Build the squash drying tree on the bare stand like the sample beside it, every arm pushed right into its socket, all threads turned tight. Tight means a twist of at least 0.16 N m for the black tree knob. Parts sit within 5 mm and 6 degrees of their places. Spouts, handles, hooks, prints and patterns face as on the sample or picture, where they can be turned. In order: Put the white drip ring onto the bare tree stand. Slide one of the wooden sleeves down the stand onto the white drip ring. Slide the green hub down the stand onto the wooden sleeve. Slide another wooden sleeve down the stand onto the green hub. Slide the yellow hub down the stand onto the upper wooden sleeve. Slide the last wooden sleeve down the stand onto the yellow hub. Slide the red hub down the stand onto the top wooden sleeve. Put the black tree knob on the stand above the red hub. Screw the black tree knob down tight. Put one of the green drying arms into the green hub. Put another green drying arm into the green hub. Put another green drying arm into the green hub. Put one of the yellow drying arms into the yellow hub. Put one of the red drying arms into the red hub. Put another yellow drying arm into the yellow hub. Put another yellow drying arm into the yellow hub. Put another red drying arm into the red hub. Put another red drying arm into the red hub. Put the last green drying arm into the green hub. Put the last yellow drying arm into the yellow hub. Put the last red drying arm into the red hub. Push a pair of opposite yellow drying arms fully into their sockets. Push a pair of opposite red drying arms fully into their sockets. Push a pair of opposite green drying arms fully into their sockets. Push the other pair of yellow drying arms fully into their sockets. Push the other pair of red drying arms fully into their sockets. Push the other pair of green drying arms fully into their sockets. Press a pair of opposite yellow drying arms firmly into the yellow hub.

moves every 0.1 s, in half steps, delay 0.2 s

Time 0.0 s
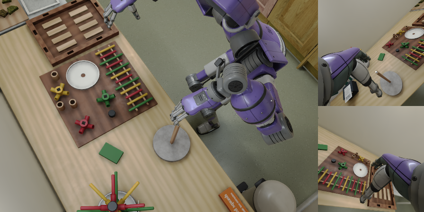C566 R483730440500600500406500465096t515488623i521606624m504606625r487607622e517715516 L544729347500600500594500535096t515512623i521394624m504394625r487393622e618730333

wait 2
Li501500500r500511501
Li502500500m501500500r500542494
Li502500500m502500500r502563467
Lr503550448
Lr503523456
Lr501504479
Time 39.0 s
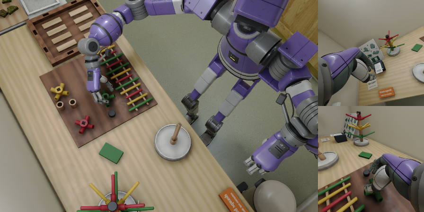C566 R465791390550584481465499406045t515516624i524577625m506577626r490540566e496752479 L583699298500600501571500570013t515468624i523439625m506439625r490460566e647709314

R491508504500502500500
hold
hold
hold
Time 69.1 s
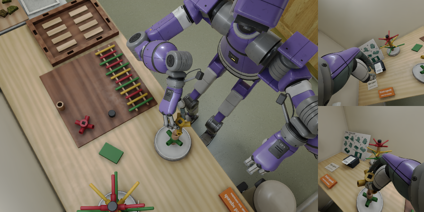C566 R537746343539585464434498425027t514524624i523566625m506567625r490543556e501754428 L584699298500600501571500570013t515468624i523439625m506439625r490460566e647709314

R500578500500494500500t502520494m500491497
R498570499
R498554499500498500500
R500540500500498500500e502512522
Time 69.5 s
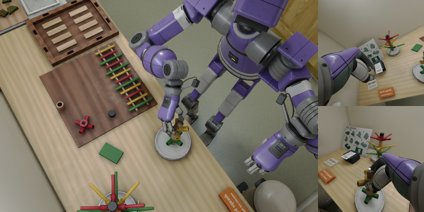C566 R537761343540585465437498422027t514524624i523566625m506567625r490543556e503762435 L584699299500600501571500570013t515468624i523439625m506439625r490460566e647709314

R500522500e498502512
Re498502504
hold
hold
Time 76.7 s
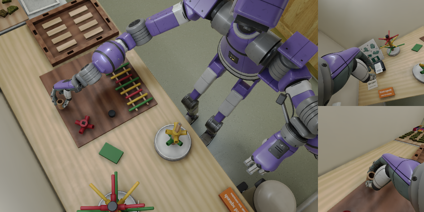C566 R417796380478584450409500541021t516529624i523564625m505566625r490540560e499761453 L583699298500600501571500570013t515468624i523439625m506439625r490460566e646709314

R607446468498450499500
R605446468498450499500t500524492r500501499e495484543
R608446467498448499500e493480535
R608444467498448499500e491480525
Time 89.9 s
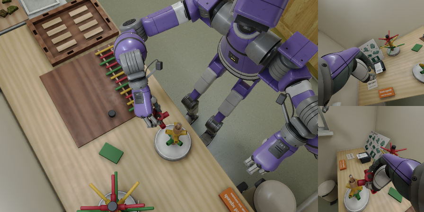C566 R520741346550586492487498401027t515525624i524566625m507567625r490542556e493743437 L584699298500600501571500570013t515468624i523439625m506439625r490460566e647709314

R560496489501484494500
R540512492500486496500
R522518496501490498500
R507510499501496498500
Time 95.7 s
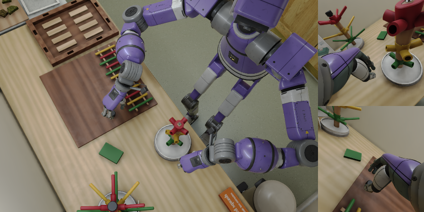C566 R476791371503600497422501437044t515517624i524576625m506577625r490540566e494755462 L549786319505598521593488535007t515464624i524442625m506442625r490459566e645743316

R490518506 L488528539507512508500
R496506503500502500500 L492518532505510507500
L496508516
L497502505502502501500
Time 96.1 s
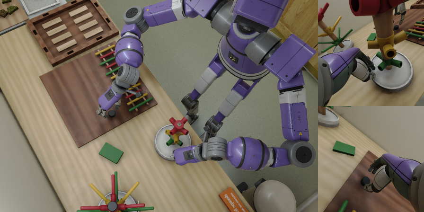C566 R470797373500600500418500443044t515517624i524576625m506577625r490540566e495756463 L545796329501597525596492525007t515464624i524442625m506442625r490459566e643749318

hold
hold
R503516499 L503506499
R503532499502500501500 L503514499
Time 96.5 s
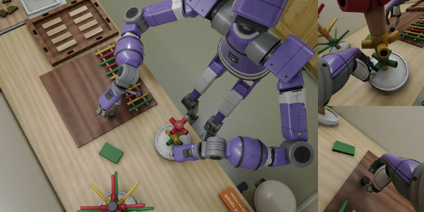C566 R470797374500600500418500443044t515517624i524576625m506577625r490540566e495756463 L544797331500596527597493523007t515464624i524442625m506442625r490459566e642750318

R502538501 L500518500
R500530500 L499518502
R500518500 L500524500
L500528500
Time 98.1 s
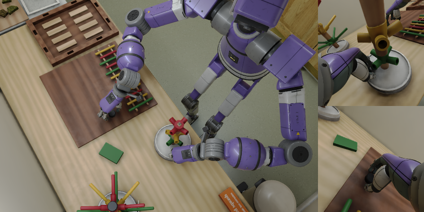C566 R471804373500600500418500443044t515517624i524576625m506577625r490540566e497759463 L543801331499596526597495523005t515464624i524442625m506446623r490459566e642752319

Rt500505500i500495500m500495500 Lm500486507
Lm500486508
Rm500495500 Lm501485508
Rt500504500i500496500m500495500 Lm501484508
Ri500496500m500495500 Lm501483507
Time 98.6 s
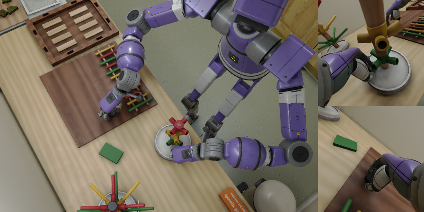C566 R471804374500600500418500443035t515521624i524572625m506572625r490540566e497759463 L543801331499596526597495523004t515464624i524442625m506446624r490459566e642752319

Rt500504500i500496500m500495500 Lm501482507
Rt500504500i500496500m500495500 Lm501481508
Rt500499500i500496500m500499500
Ri500496500 Lm501480508
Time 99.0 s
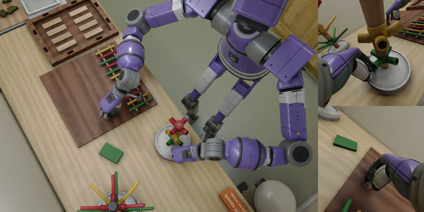C566 R471804374500600500418500443027t515525624i524567625m506567626r490540566e497759463 L544801331499596526597495523005t515464624i524442625m506445624r490459566e642752319

Ri500495500
Rt500503500i499500500m500499500 Lm500479508
Rt501512498i499498499m500495498r500500499 Lm500478508
Rt501516497i499496499m500493498r500500497
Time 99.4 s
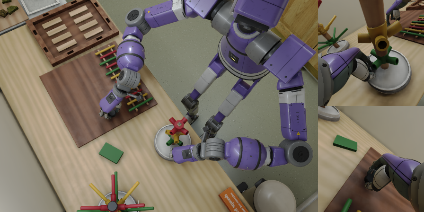C566 R471804374500600500418500443027t515522625i524563626m506566625r490540566e497759463 L544801331499596526597495523005t515464624i524442625m506445624r490459566e642752319

Ri499494498 Lm501477508
R499488497t501515496i499492498m499492497r500500497
R500466496t501518495i499491497m499490496r500500497 Lm501476508
R513440489500488500500 Lm501475508
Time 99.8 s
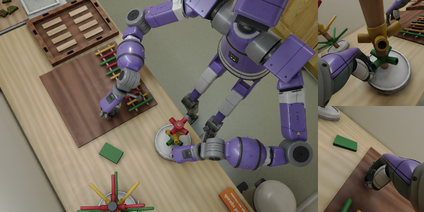C566 R471804374500600500418500443024t515526624i524564625m507566625r490540563e497759463 L544801331499596526597495523005t515464624i524442625m506445624r490459566e642752319

R537426477499470502500t502520494i498489497m500489496r500500497
R558414463497454501500t502521494e482464491 Lm501475508
R567414459499446502500m500488496r500501497 Lm501474508
R567412459499444502500t502524492i498488496m499487495
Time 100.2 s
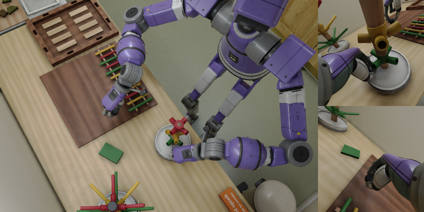C566 R476790370499600499427498432023t515526624i524563625m506565625r490540559e495756462 L544801331499597526597495523005t515464624i524442625m506444624r490459566e642752319

R571410456499442502500t502526492 Lm501474508
R573410457500442500500t503527490i498487495m499486494r500501499 Lm501473508
R575408456500442500500
R578408455500442500500r500501499
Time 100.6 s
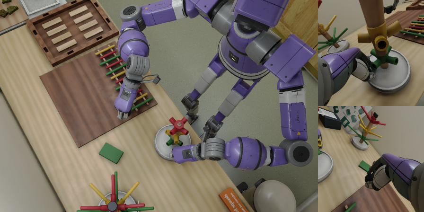C566 R491772362497600498460497409022t515526624i523563625m506565625r490541557e492748457 L544801331499597526597495523005t515464624i524442625m506444625r490459566e643751319

R581412454502442501500t502526491r500501499 Lm501472508
R584416456502444501500
R590424457503444499500
R593436461503446499500
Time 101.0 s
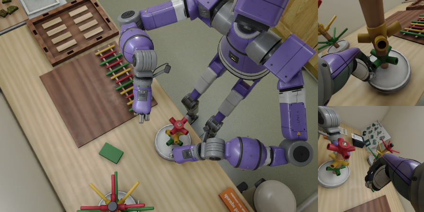C566 R508752353497600497501497400022t515527624i523563625m506565625r490543556e491741444 L544801331499597526597495523006t515464624i524442625m506443625r490459566e643751319

R588454465503452499500 Lm501472507
R581472471504458497500
R568490475502464496500
R551504481501472498500
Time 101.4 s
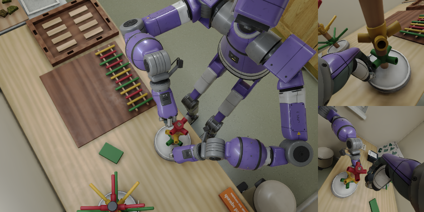C566 R528740346498600498537499407022t515527624i523563625m506565625r490543556e494733427 L544801331499597526597495523006t515464624i524442625m506442625r490459566e643751319

R532514487501478498500
R514514494501486498500 Lm501475507
R503508495
Lm501476508
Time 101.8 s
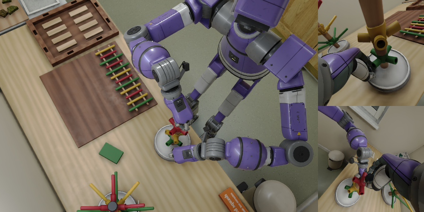C566 R538741343500600499555500417022t515527624i523563625m506565625r490543556e498732419 L544801331499597526597495523007t515464624i524442625m506441625r490459566e643751319

hold
R496502498 Lm501477508
hold
hold
R495504497 Lm501478508
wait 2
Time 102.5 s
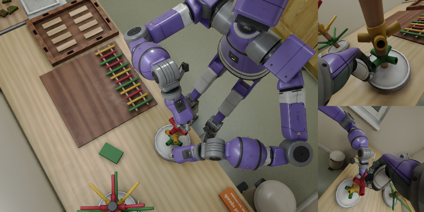C566 R538741343500600499556499417022t515527624i523563625m506565625r490543556e499733419 L544801331499597526597495523007t515464624i524442625m506441625r490459566e643751319

Lm501478507
hold
Lm501479507
Re495492504 Lm501479508
Re485470515
Re478446525 Lm501479508
R499502497500498500500e479434527
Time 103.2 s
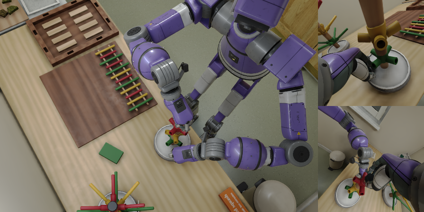C566 R538741343500600499556499417022t515527624i523563625m506565625r490543556e498733419 L544801331499597526597495523006t515464624i524442625m506442625r490459566e643751319

Re484430526 Lm501479507
Re489430526
Re493428526
Re499426524
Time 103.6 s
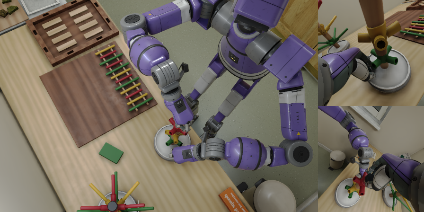C566 R538742343499600499557500418022t515527624i523563625m506565625r490543556e494720424 L544801331499597526597495523006t515464624i524442625m506442625r490459566e643752319

Re503432520
Re509434514 Lm501480507
Re511436513
R496500498
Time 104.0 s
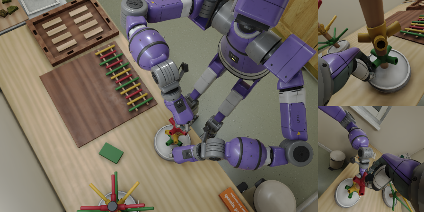C566 R538741343500600499556499417022t515527624i523563625m506565625r490543556e494705429 L544801331499597526597495523006t515464624i524442625m506442625r490459566e643751319

hold
Rt501526491i499487496e500498500
Lm500480508
hold
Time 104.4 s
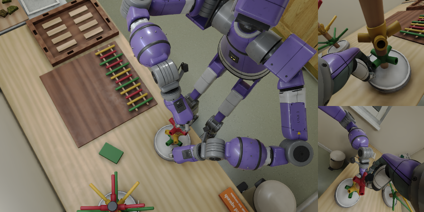C566 R538742343500600499556499417022t515527624i523563625m506565625r490543556e496697431 L544801331499597526597495523006t515464624i524442625m506442625r490459566e643751319

R499504497
R499506497
R502510496497500501500
R501510498
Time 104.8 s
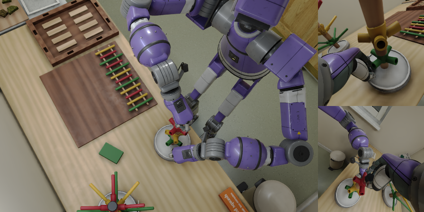C566 R538741343500600499556499417022t514527624i525562625m506565625r490543556e496696431 L544801331499597526597495523006t515464624i524442625m506442625r490459566e642751319

R499510497
R497508496
R497508496
hold
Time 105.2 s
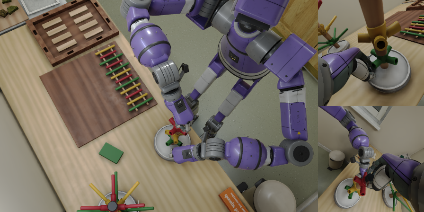C566 R538743343499600498556498417022t514527624i525562625m506565625r490543556e495697431 L544801331499597526597495523006t515464624i524442625m506442625r490459566e643751319

Rt504527491m500485494 Lm501480507
hold
hold
R499502497501510498500
R499504497500546500500 Lm501479507
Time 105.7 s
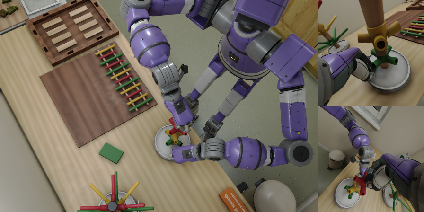C566 R538744343499600498556498417022t514527624i525562625m507565625r490543556e495697431 L544801331499597526597495523006t515464624i524442625m506443625r490459566e642751319

R499504497502580501500
R499504497502596501500
R500506496500600500500
R499504497500602500500t505526491i497488496
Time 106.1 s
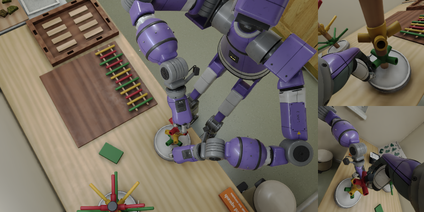C566 R538744343499600499521499402022t514527624i525562625m507565625r490543556e497690432 L544801331499597526597495523006t515464624i524442625m506442625r490459566e643751319

R499504497500602500500
R497506496500602500500
R497506496500602500500
R497506496502602501500
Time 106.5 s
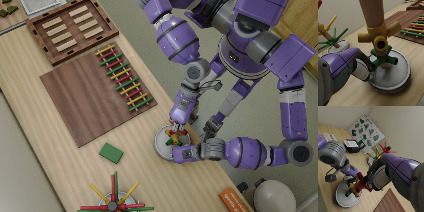C566 R538744342498600499451499413022t514527624i524562625m507565625r490543556e508677426 L544801331499597526597495523006t515464624i524442625m506442625r490459566e643751319

R497506496502602501500
R497506496502600501500
R499506497502592501500 L504524502
R499506497502556501500
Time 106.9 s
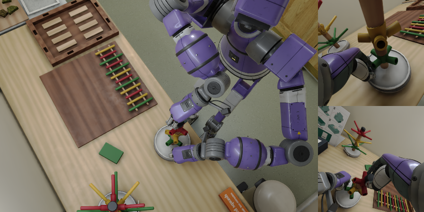C566 R538744342498600500405499468022t515526624i524562625m507565625r490543556e522674412 L544801331499597526597495523006t515464624i524442625m506442625r490459566e642751319

Rt505527491m498485493 Lm500480507
R499504497501504498500
hold
hold
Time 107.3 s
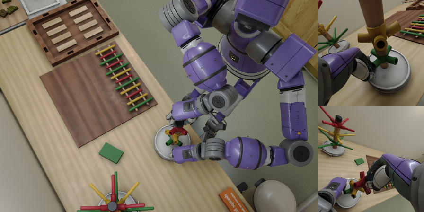C566 R537744342498600501400498501022t515526624i524562625m506565625r490543556e529676405 L544801331499597526597495523006t515464624i524442625m506442625r490459566e643751319

R501500498
R501496498
hold
hold
